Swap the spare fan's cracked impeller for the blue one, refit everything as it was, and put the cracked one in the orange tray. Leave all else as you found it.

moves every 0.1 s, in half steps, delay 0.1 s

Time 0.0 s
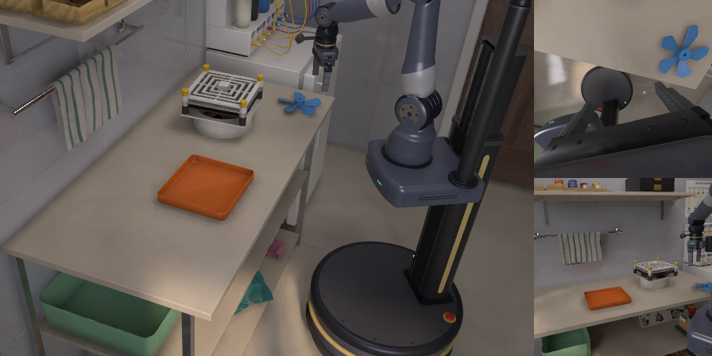C535 R557718699500600501480499598110e614616653

hold
B503500494
B510498480
B518496462
B525494448
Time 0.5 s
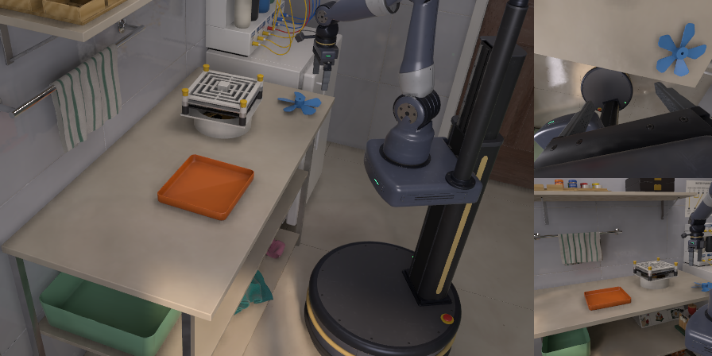C535 R557717702500600501484499599110e612616654

B529494441
B528494442
B524495448
B517496462
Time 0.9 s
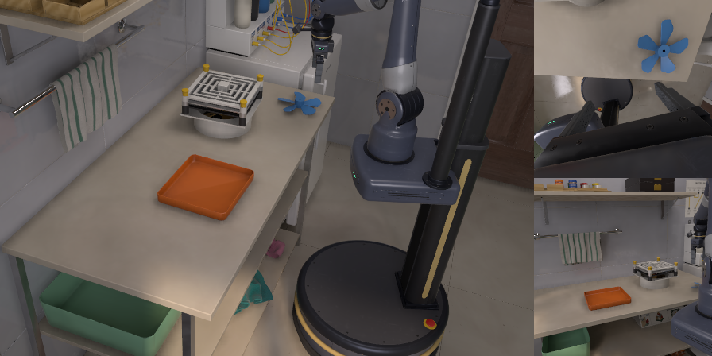C535 R555718716501600501501499600110e602616659

B508498482
hold
hold
hold
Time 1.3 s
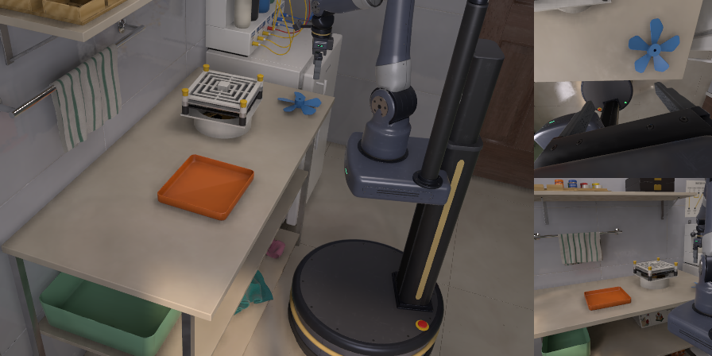C535 R556718720501600501506499600110e598616662

hold
R476492505500502500460
R450484508500506500460
R428478511500508500460
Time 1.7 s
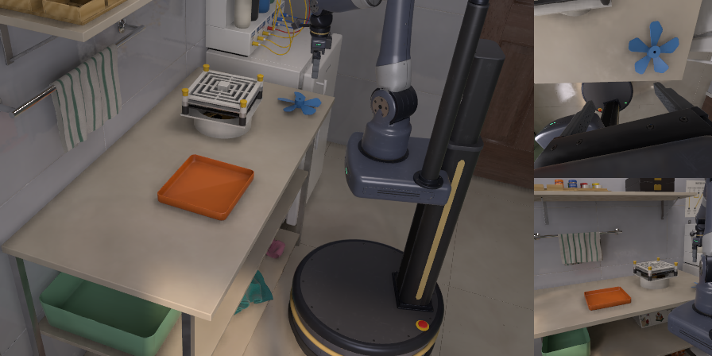C535 R553716721501600501507499600103e598617662

R417474516500510500460
R411472516498510500460
R411472516498510502460
R413472516500510502500
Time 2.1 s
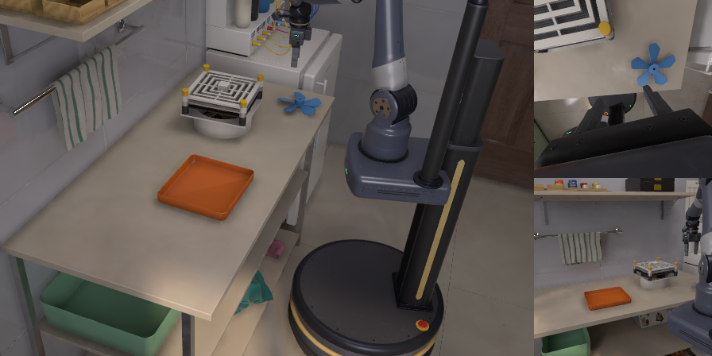C535 R532710724501600500515500599062e587620670

R411472516500510500500
R411472516500510500500
R415476516500510502500
R434492511500508502500
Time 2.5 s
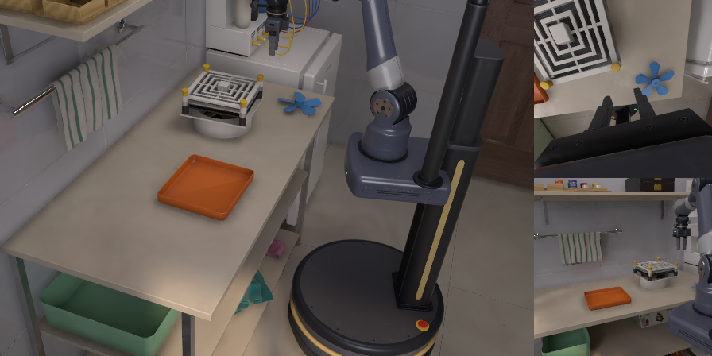C535 R515705728501600500522499598040e578624674

R456512508500506502500
R478526505
R494530500
R502526498
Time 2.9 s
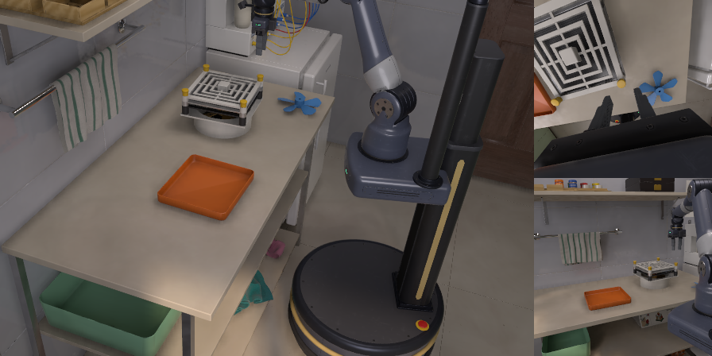C535 R506708729500600500526500597040e570629678

R502518500
R502508500
hold
hold
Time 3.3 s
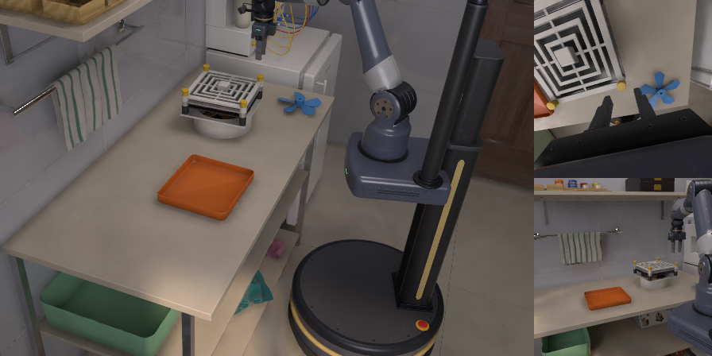C535 R506711729500600500525500597040e570629679

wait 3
R502498500
hold
hold
R502498500
hold
hold
R506524494
R508552490
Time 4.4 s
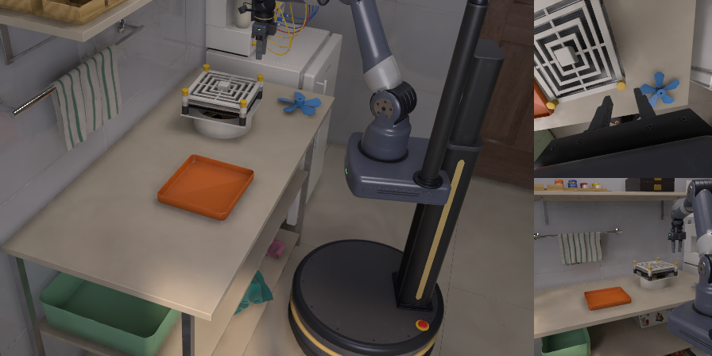C535 R507711729500600500525500597040e570629679

R507568486
R507568486
R506558490
R504546496
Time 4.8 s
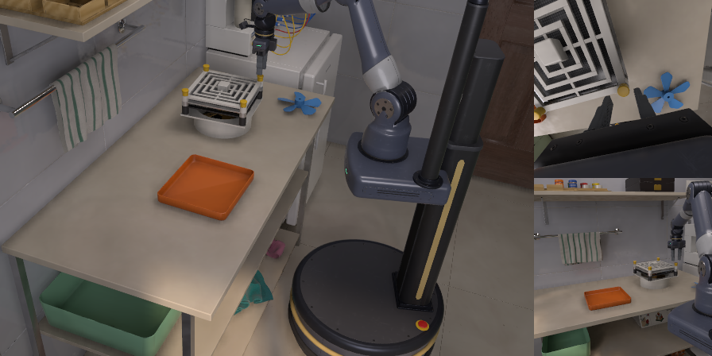C535 R508726727500600500525500597040e568631680

R502536498
R502526500
R502514500
hold
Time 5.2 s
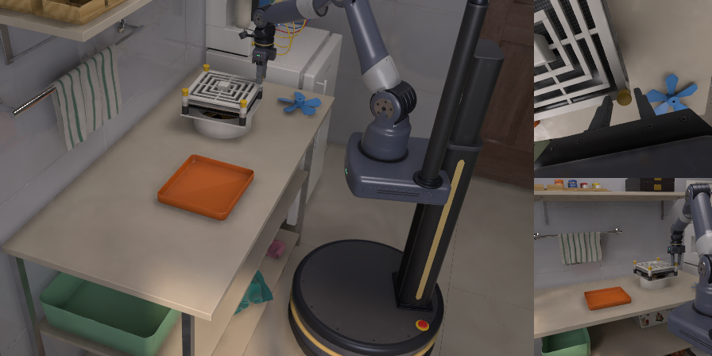C535 R508733726500600500525500597040e566633681

hold
R502502500
R502504500
hold
hold
R502504500500500498460
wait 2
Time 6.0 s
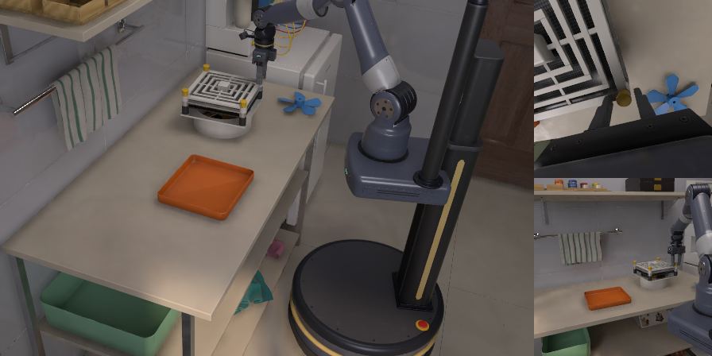C535 R508733726500600500525500597039e565633682

hold
hold
hold
hold
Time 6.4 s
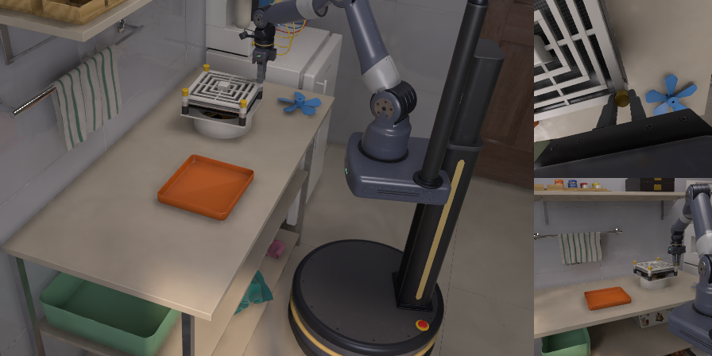C535 R508733727500600500525500597022e565633682

hold
R500504496504500500500
R500502496510500498500
R500502494514500495500
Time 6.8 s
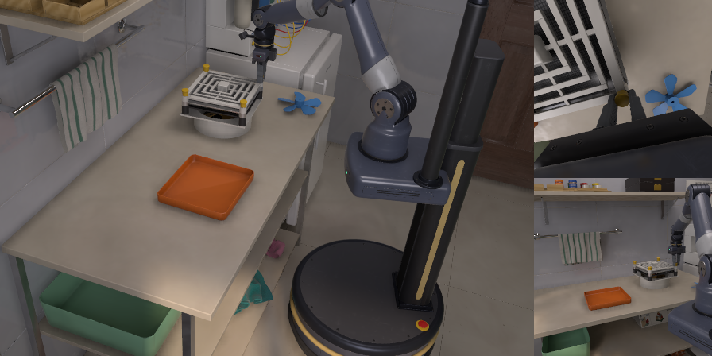C535 R508733727500600502525498597022e565633681

R500502494512500495500
R500498494496500500500
R500494494480500505500
R500492496482500505500
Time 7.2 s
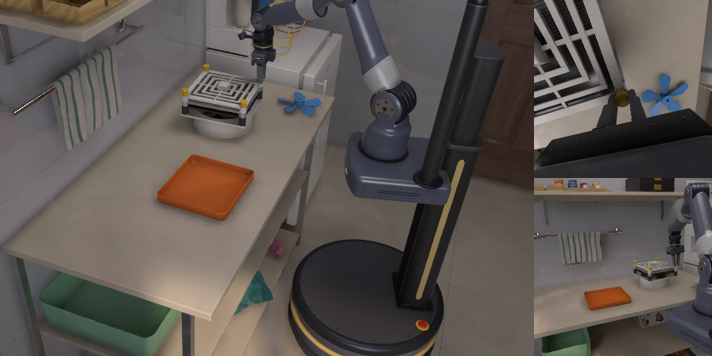C535 R508733727502600508526492596022e565632680

hold
hold
hold
R504468494
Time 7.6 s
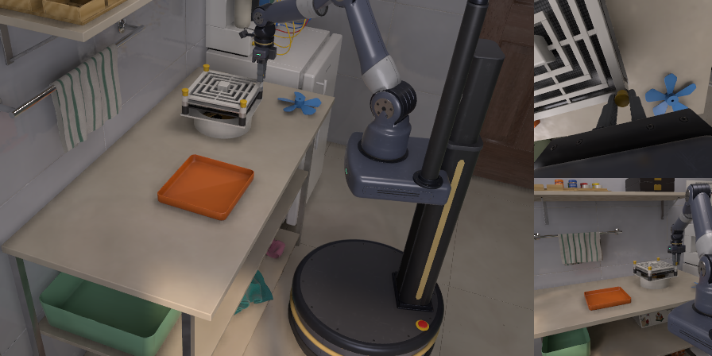C535 R508732727500600500526500597022e566633681

R513444487
R541448468
R566476455
R572514452
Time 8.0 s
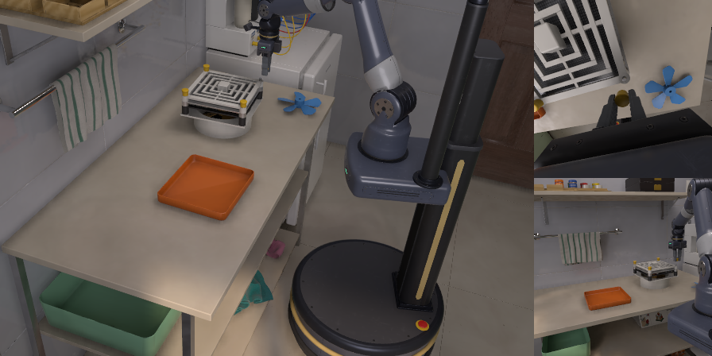C535 R514723722500600500526500597022e571628677

R564550459
R545578470
R529592481
R516598491
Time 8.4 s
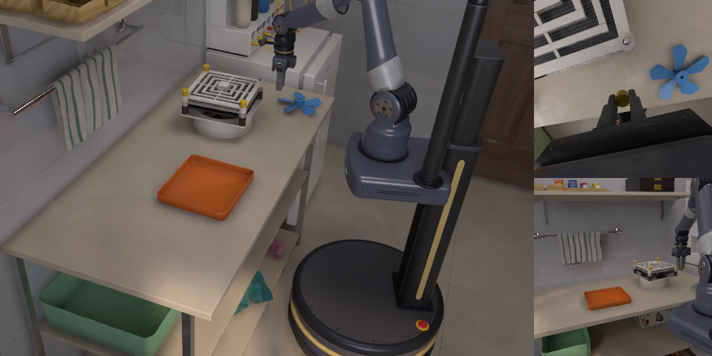C535 R526736714500600500525500597022e577624673

R510598496
R506594496
R504590498
R502572500
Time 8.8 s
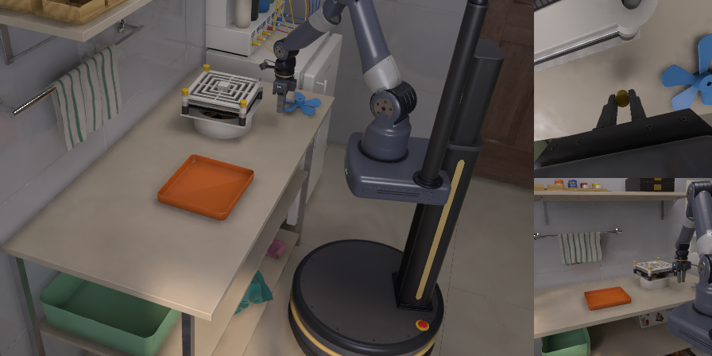C535 R527757713500600500525500597022e568631680

R502556500
R502538500
R502530500
R502516500
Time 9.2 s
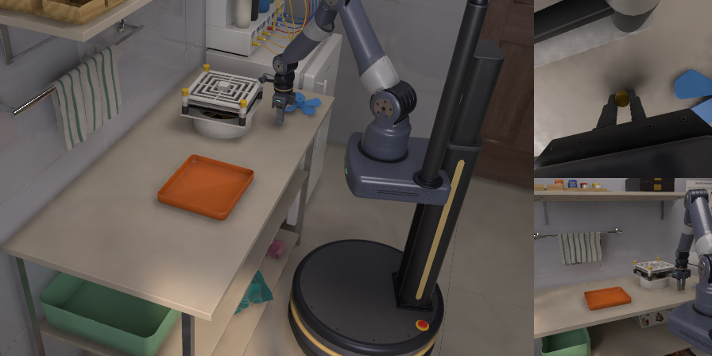C535 R527768713500600500525500597022e561637686

hold
hold
R500502500500502500518
hold
hold
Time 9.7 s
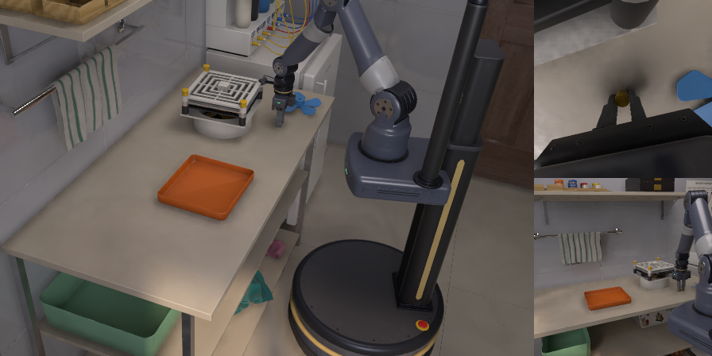C535 R527769713500600500526500597029e560638686

R502502502
hold
hold
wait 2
R502468502
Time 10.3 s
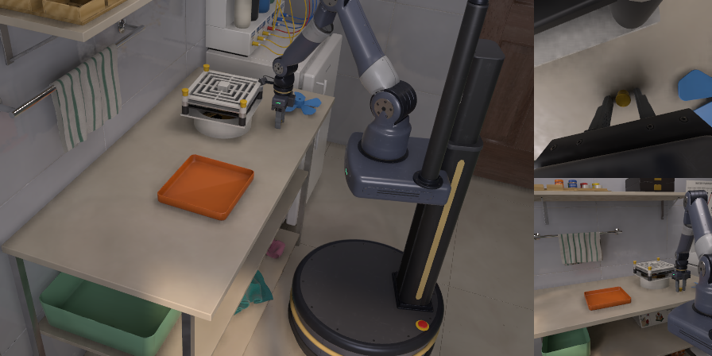C535 R527769713500600500526500597039e560638686

R502432502
R500404502
R498394500
R492388502500498502500
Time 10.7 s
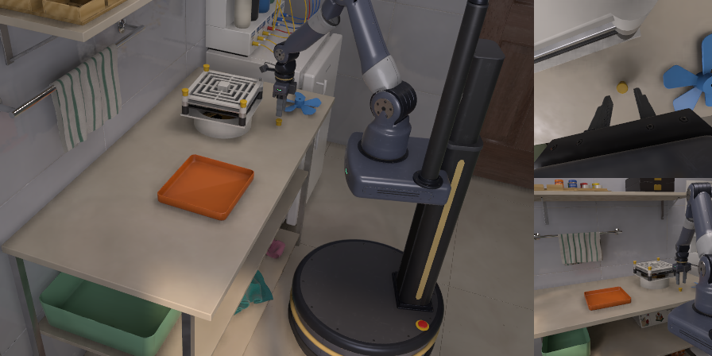C535 R527751714500600500526500597040e570629679

R484390505500498504500
R471390511500500506500
R459402516502500508500
R433424525502500510500
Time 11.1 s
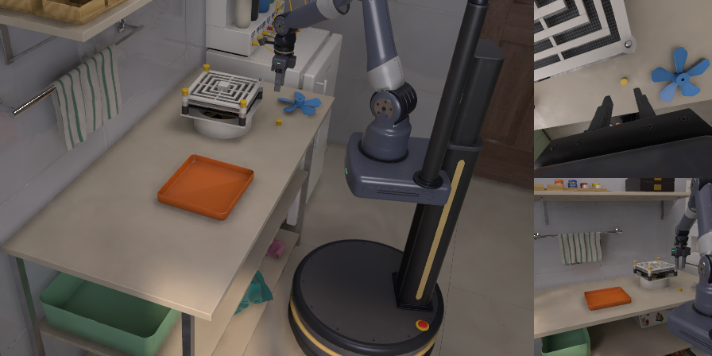C535 R521728716495600501526500597040e579623672

R412448534503500512500
R398472539503500512500
R394482541503500512500
R392488541503500512500
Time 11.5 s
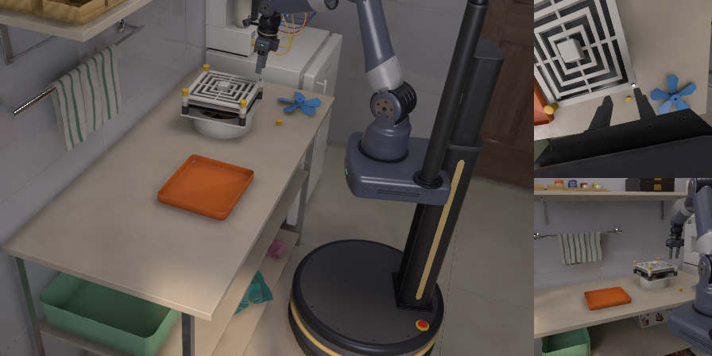C535 R504720722488599503526500597040e573626674

R394488541502500510500
R392488541502500510500
R392488541505500512500
R394488541505500512500
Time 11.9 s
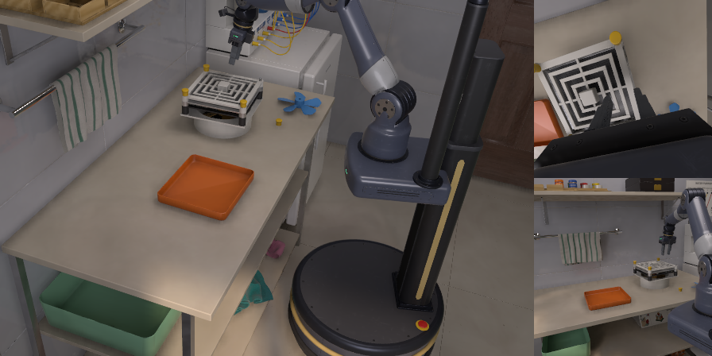C535 R477717733480598505526500597040e556640684

R398490539503500512500
R417504532502500510500
R443518523502500508500
R471524511
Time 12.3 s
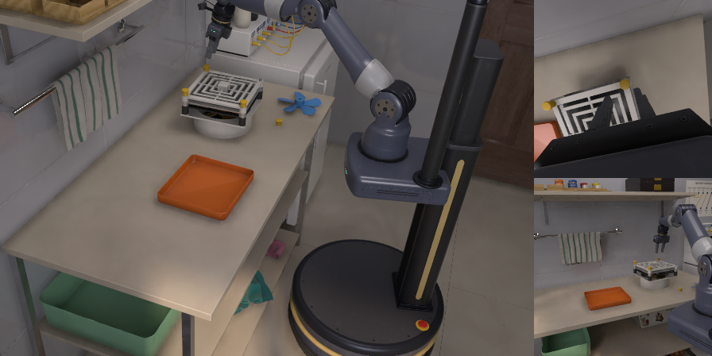C535 R460717739475597507526500597040e546653689

R490526504
R500520500
R502516498
R502508498
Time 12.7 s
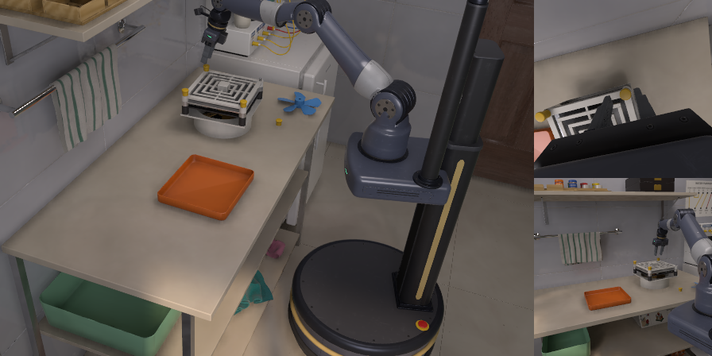C535 R458723740474596507526500597040e543658690

R502504500
R502502500
hold
hold
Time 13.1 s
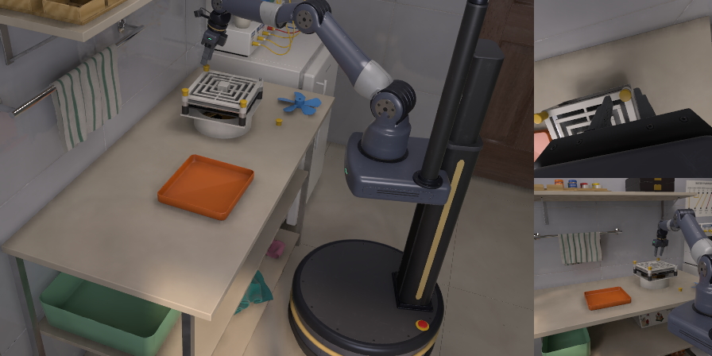C535 R458724740474596507526500597040e543658690

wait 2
R502518500
R502538500
R502542500
R502530500
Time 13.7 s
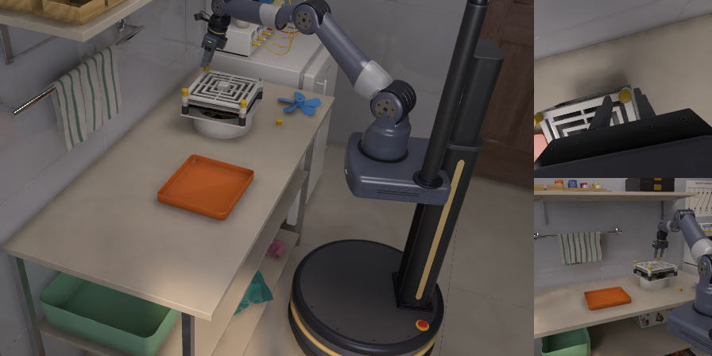C535 R458728740474596507526500597040e543659691

R502516498
hold
R502502498
hold
R502502498500500500460
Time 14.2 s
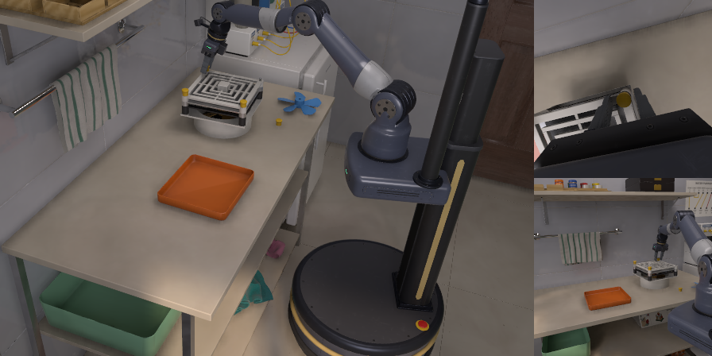C535 R457732740473596507526500597040e542660691

hold
R502502500
hold
hold
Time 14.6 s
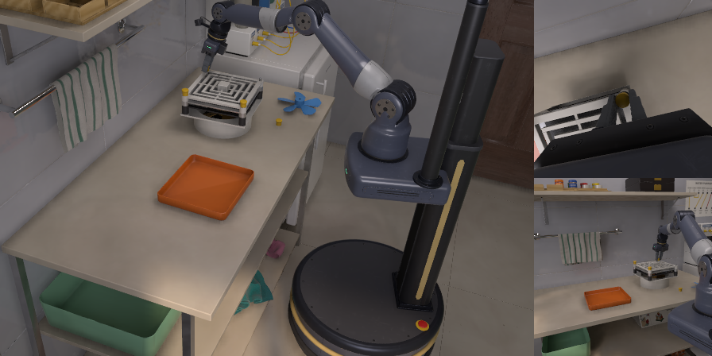C535 R458732741473596507526500597022e542660691

hold
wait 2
R502502496506500498500
R502500496512500495500
R502498494516498495500
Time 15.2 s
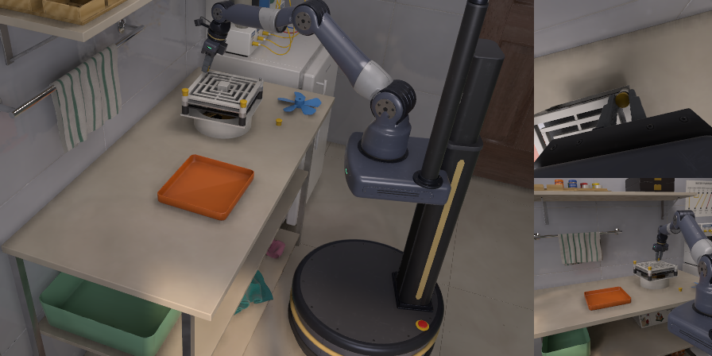C535 R458732741474596511526496596022e542659690

R502498494514498497500
R502496494496500500500
R502492494480500503500
R502490496482500505500
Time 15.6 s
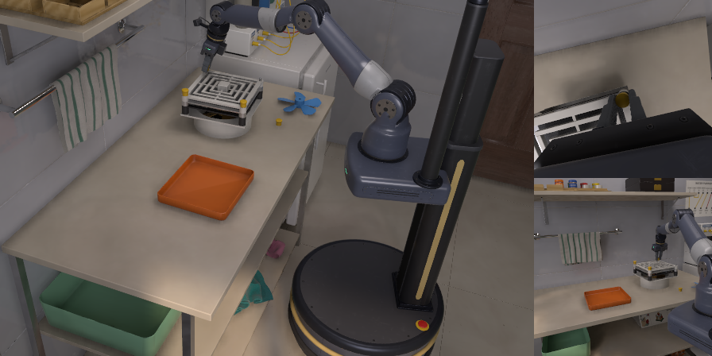C535 R458731741475596512526494596022e542658689

hold
hold
hold
R504468500
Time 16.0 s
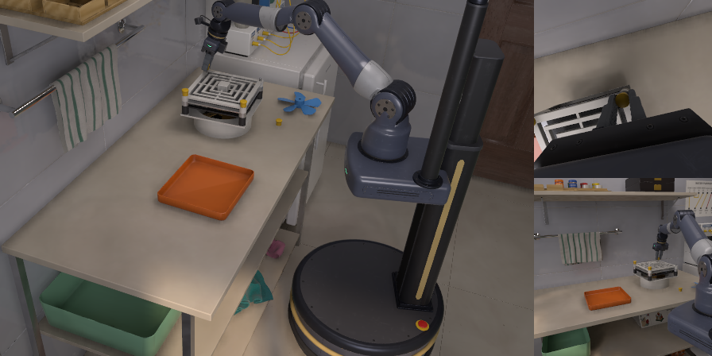C535 R458731741473596507526500597022e543659691

R512444509
R534450538
R553480566
R555518571
